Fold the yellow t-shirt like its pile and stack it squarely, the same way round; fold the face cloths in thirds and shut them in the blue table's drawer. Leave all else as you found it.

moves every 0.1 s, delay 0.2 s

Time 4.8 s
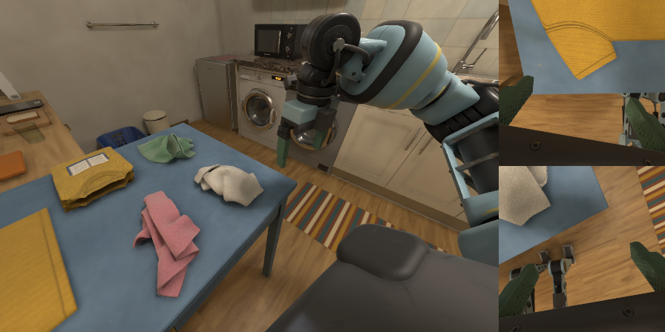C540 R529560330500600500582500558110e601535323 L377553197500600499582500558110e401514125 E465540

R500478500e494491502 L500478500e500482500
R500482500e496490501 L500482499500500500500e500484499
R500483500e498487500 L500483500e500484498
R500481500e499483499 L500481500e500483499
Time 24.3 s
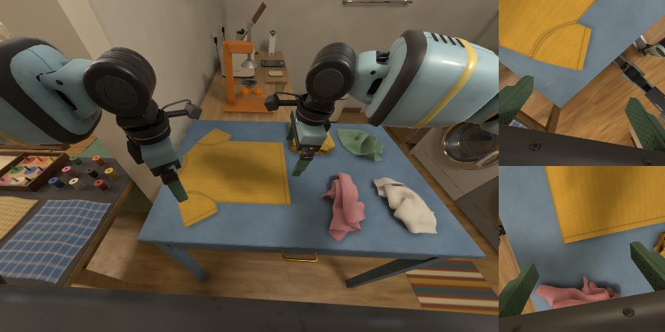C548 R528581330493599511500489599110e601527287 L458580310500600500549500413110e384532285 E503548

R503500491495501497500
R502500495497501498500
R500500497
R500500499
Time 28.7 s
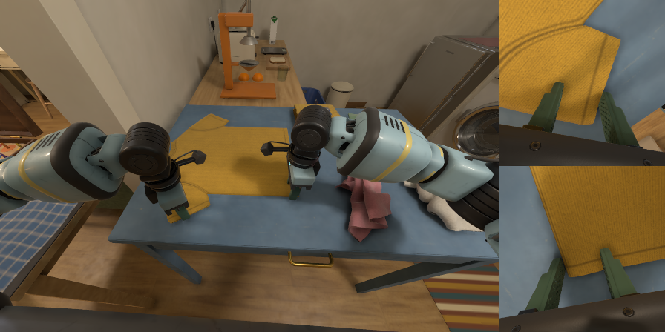C548 R529605319500600501505499600044e599557284 L456606304500600500549500413044e383558279 E503548

L500502500
L500503500
L500503500
hold
hold
R500502500499500500492 L500503500500500500492
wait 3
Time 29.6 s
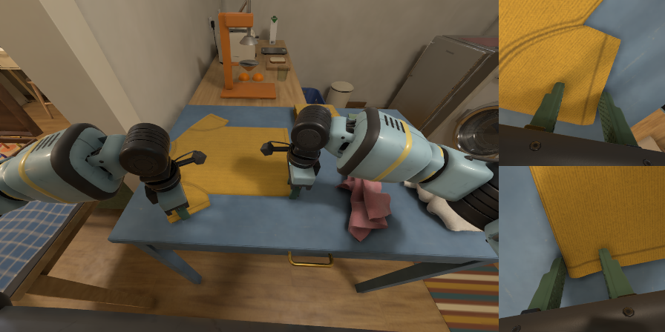C548 R529605320500600500505500600036e599557284 L456606304500600500549500413036e383558279 E503548

R500503499500500500492 L500503501500500500492
hold
hold
hold
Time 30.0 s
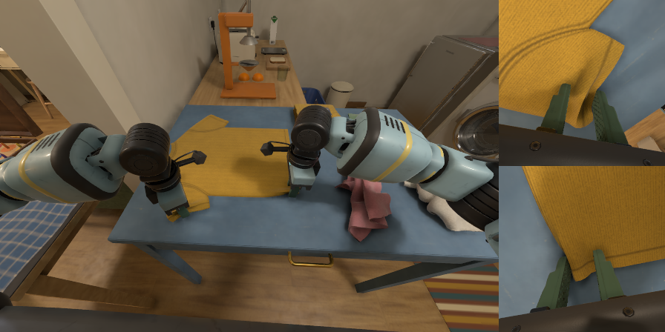C548 R529605320500600501505499600028e599557284 L456606304500600500549500413028e383558279 E503548

R500502499499500500493 L499503500500500500493
hold
hold
hold
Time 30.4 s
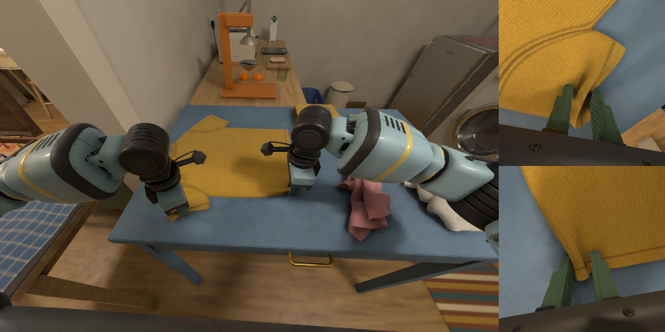C548 R529605319500600501505499600021e599557284 L456606304501600500549500413021e383558279 E503548

R500503499499500500492 L499503500499500501492
hold
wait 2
R500502499499500500494 L500503500500500500494
hold
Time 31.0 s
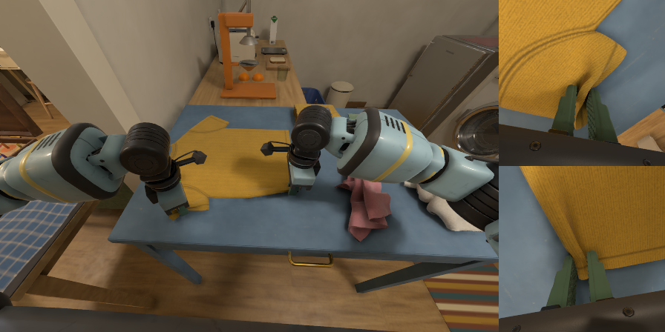C548 R529605319500600501505499600014e599557284 L456606304500600500549500413014e383558279 E503548

hold
R500503500
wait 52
R500498497 L500498498
R500494495 L499494496
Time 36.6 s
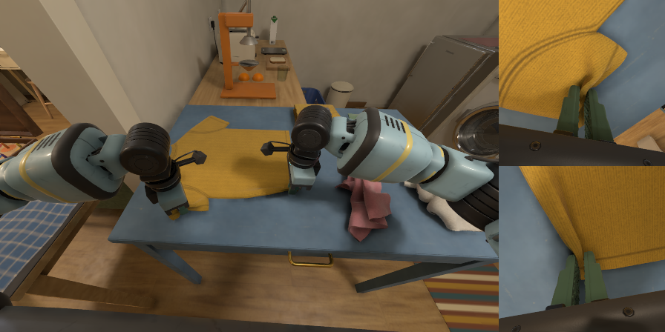C548 R529605319500600501505499600008e599557284 L456606304500600500549500413008e383558279 E503548

R500491494500500500495 L499491494500500500495
R499491493 L500490492
R499494488 L499492488500501502500
R499497483 L498495484500502504500
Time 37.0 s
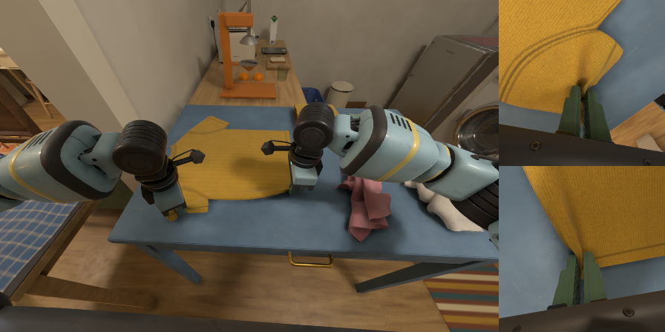C548 R529602317500600501505499600003e599556284 L456603302500600500549500413004e382557279 E503548

R499499481 L498497481500502505500
R499499480 L498498480500502505500e503495503
R499500480 L498498480500502505500e502489504
R499500480 L497497480500502505500e502486504
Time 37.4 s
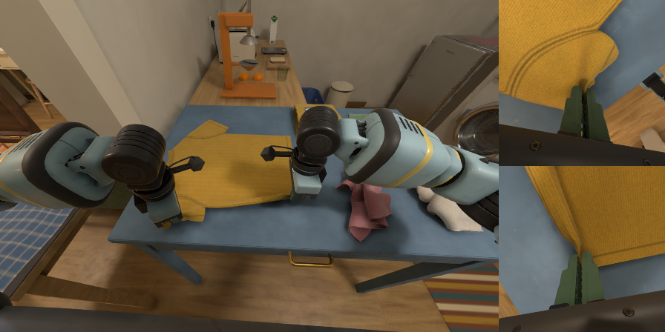C548 R529601311500600501505499600003e601556283 L455601296495600500547502412004e383556280 E503548

R499499480 L498498480500502504500e503490504
R499499482 L498498482499502504500e502492504
R499500489 L498499489499502503500e503493503
L500499497
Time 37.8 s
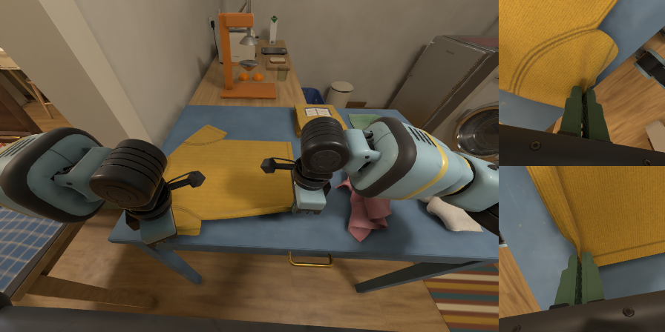C548 R529600301500600501505499600003e603557282 L454600286488599501543506410004e384551281 E503548

hold
L500500500
hold
hold
R500498503496500500500 L502490506497505496500
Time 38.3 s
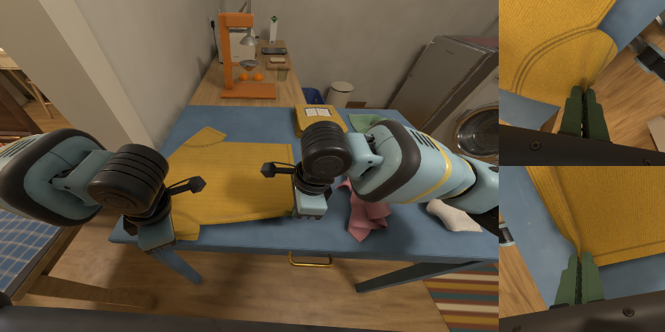C548 R529601299500600500505500600003e604557281 L454600284486599500542506409004e384550282 E503548

R500495505493500500500 L504480512493510493500
R500494506492500500500 L503477517492512494500
R501495506492500500500 L501479520492512497500
R501496507492500501500e496493504 L501482523492512495500
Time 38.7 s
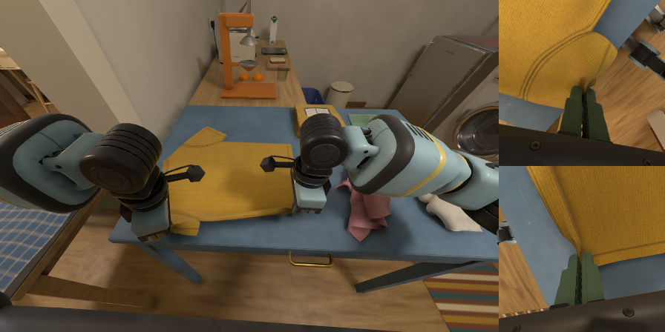C548 R528599301500600493505507600003e603557282 L455594287492600495533498406004e383548281 E503548

R500496507492500501500e497490504 L502485525493512492500
R500496508492500501500e495491504 L501488527493513494500e505493505
R500497509493500501500e494492504 L501490530493513497500e510486509
R501499509493500501500 L501493532493512497500e513485510
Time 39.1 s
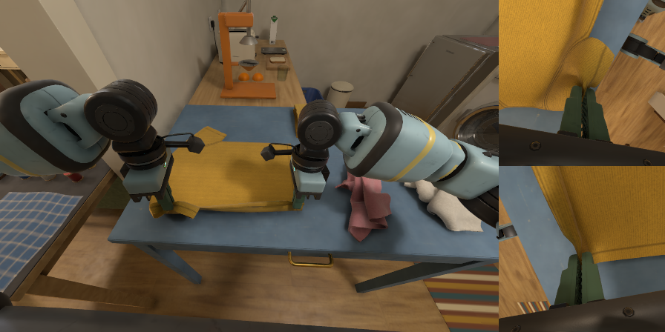C548 R529597304499598481505519598003e601554284 L455587298499599484514484402004e383546282 E503548

R501500509492500500500 L501496533494512497500e516486511
R500500509492500500500 L501500533494512497500e518490512
R501501510492500500500e490496505 L501503533494512497500e521491514
R501502509492500500500e490493505 L501506531494513497500e522496514
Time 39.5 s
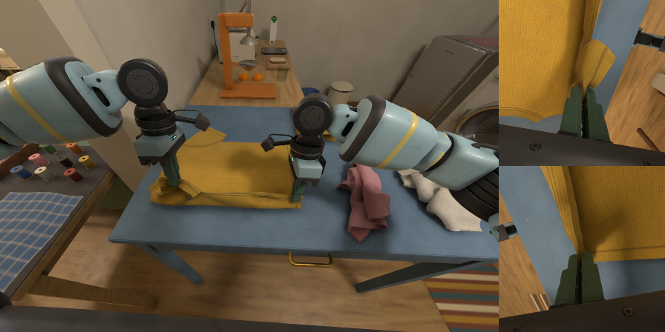C548 R529597308499595470505530595003e597553286 L456584312499596473495473404004e389540286 E503548

R501502509492500500500e490494505 L501508530494513496500e524497512
R500504508492500501500e489497505 L501513528494512496500e525498512
R500504507492500501500e489498504 L501515527494511496500e526503512
R500505506493500500500e488499504 L501517524494512495500e527509511
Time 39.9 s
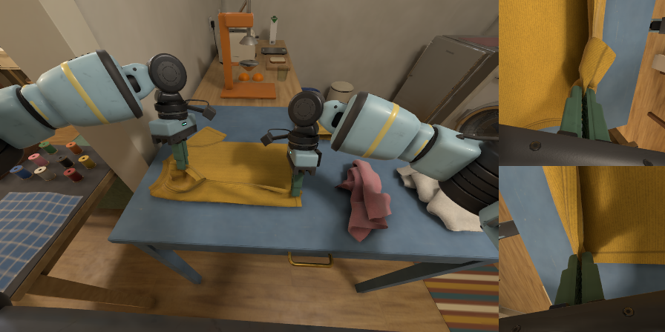C548 R529597312498591458505542591003e593550288 L456588326498593463475464410004e399537292 E503548

R501505506493500500500e487499505 L500520520494512495500
R500506505492500500500e487500504 L500523516494512495500
R500506503493500501500e489500504 L500522512494511495500
R500504502496500501500 L500514506496506497500
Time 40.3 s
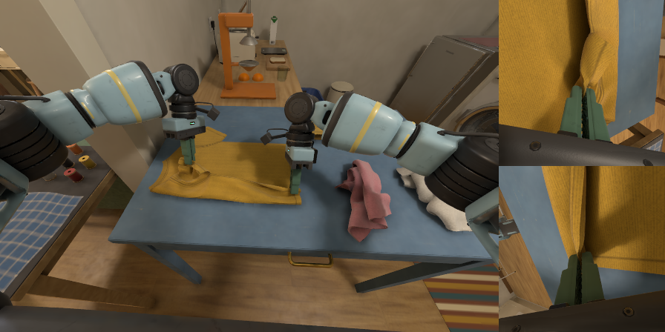C548 R529600315498585447504553585003e588550290 L456596336498589454457458420003e411541297 E503548

L500505502499502499500
hold
hold
hold
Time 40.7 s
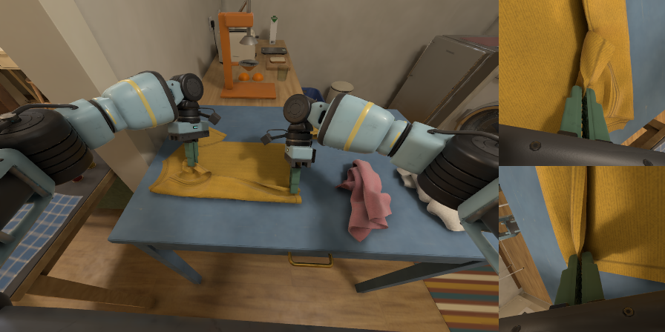C548 R529601315497582443504557582003e584550291 L456600338498587450449456426003e419545299 E503548

hold
R500500500504500499510 L500500500503500500510
R500499501509500499500 L501501501506500500500
R500499501511500499500 L500501501508500500500
R500500502511500500507 L500502501508500499506
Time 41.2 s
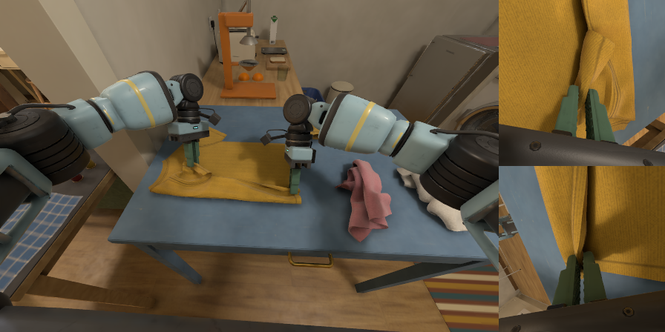C548 R529601315498585447504553585012e585549290 L456601338497588453449458425014e418544298 E503548

R500500502512500500500 L500502502507500499500
R501499503512500499500 L502502503507500500503
R501500508510500499500 L505501508508500500500
R501501514508500500505 L508501514509500499500
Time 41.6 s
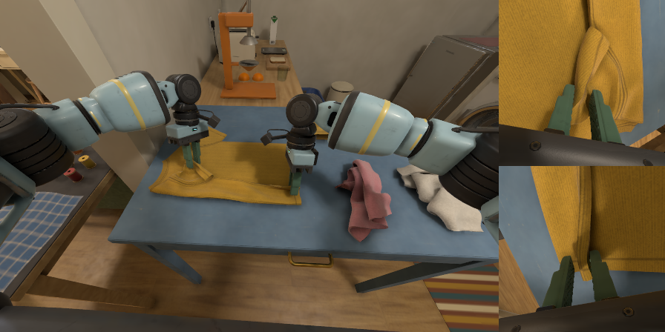C548 R529601316498593463504537593020e591547289 L456601339498593463449467420023e412544297 E503548

R501501517508500500500 L509502517509500499500
R501501517509500499500 L509502518508500500505
R501501517509500499500e499493501 L509501518508500500500e509495502
R501501516508500500505 L509501518509500499500
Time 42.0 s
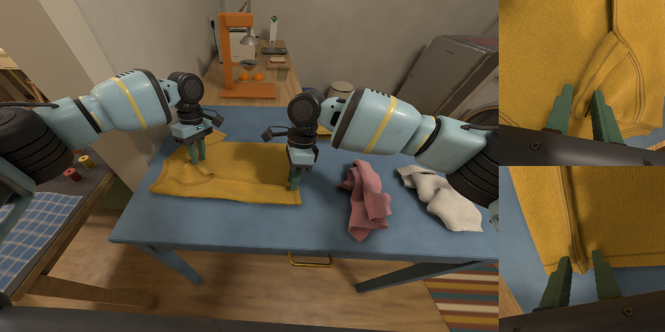C548 R530601322499597476505524597025e592546288 L460602345499597476449479417027e412543297 E503548

R500500517509500500500 L509501517509500499500
R501499516508500500503 L509499516508500500506
R501490513506500499500 L506490511507500500500
R501480511505500499503 L502480506505500500503
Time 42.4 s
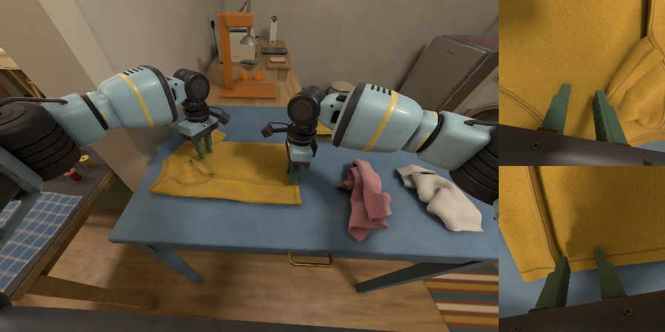C548 R530601329499599487505513599030e592543289 L463603352499599487448488415027e416542298 E503548

R500474509505500500500 L499475504504500500500
R500474509504500500504 L500474503504500500503
R501475509503500500500 L501475503504500500500
R500477509503500500500e498485500 L500477503503500499500e498485498
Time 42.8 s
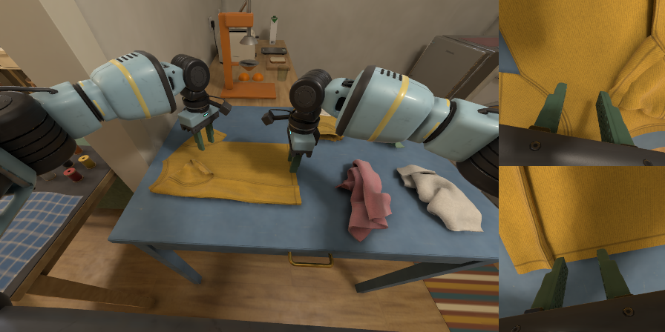C548 R530592334500600496505504600040e592540289 L465594356499600496448496414040e416538298 E503548

R500485506 L500486502e498491498
R500495501501500500500 L500495501501500500500e499497499
hold
hold
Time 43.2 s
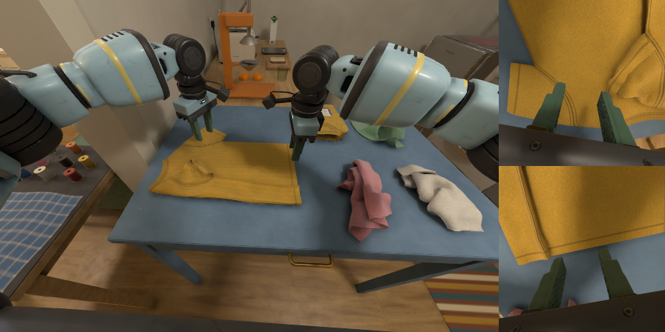C548 R530584337500600500505500600040e591534289 L465586357500600500448500414039e415532297 E503548

hold
hold
B503498500
B512491501
B523482501
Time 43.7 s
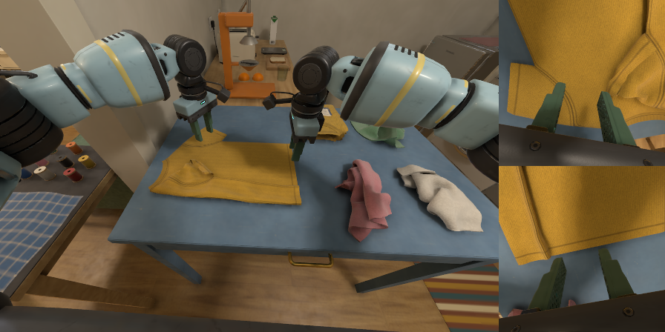C548 R530585337500600500505500600040e591534289 L465586357500600500449500414039e415533297 E503548

B532476501
B535474502
R500501501 B532476502
L498499499 B524482501
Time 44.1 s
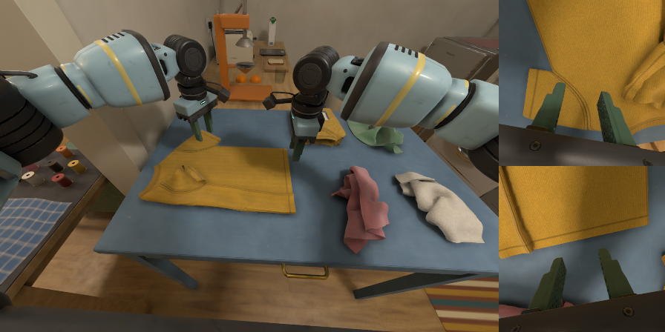C548 R530584337500600500505500600040e591534289 L465586357500600500448500414039e415533298 E503548

B512491500
hold
hold
hold
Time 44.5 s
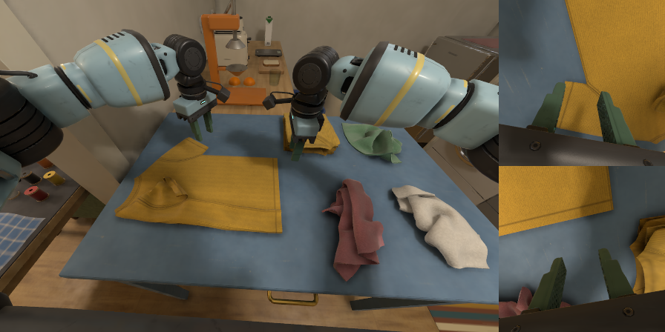C548 R530585337500600500505500600040e590534288 L465586356500600500448500414039e414533297 E503548

hold
hold
hold
hold
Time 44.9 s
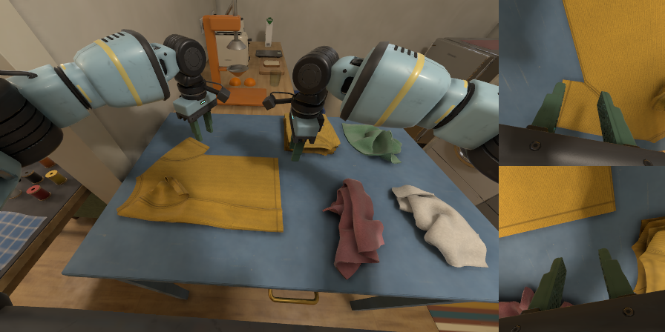C548 R530585337500600500505500600040e591534289 L465586357500600500448500414039e415533297 E503548

R492507507 L489507510500501500500
R484515515500500500497 L478514520500502500496
R480519519 L473518524500502500500
R480518519 L473516524500502500500
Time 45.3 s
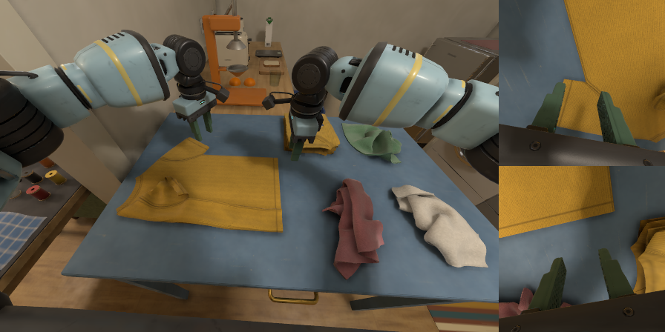C548 R529586339500600500505500600040e589535290 L463587359500600500448500415039e415534298 E503548

R482517517 L474515523500503500500
R483517516 L476516521501503500500
R489517510500501500500 L485517514
R496516503 L495517505
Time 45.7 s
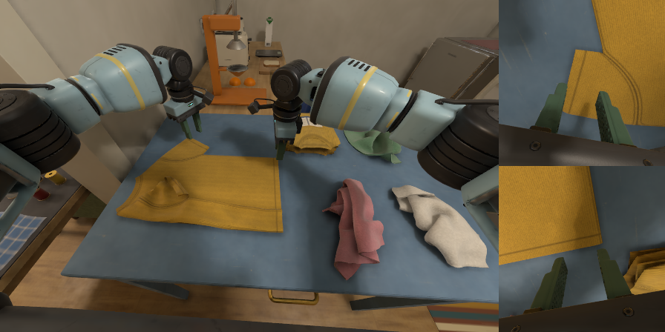C548 R521593346500600500505500600037e577539293 L451594368500600499445499417035e419538299 E503548

R501515500 L500516501
R501514500 L501516500
R500511500 L500512500
R499507500 L500507500
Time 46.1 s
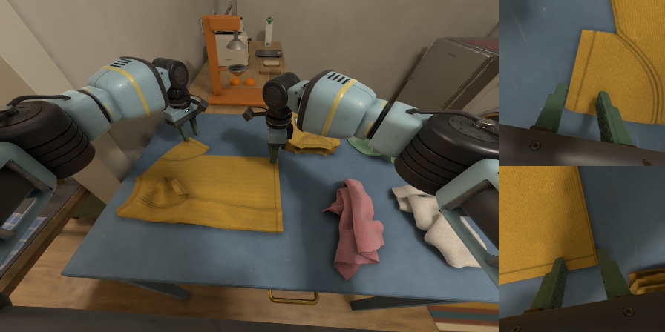C548 R518601349500600500506500600037e572543294 L447602372500600500444500417035e421542299 E503548

R500504500 L500505500
R500504500 L501504500
R500503500
R500502500500500500497 L500501500
